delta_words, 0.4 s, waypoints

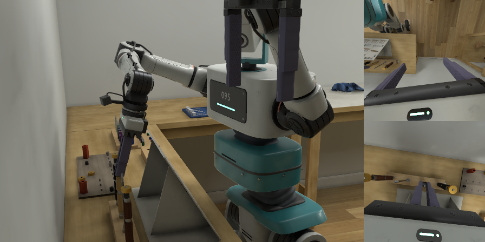R -186 451 1120, -26 96 -7, -25 0 97, 14. L 116 126 660, 0 100 0, 42 0 -91, 128. Base. Camera 635, -1 27 96, 100 2 0

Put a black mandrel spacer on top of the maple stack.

R up 5 open 11 B500500500
